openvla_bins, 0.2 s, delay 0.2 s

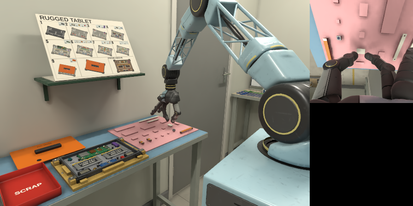R 90 92 1240, 1 97 26, -68 -19 71, 18, tips 0 -22 176, 30 124 158, 0 20 178, -30 125 157. Base. Camera 461, 0 -97 -25

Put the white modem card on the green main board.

128 132 129 128 128 128 31 128 128 128 128 128 128 128 128 128 128 128 128 128 128 128
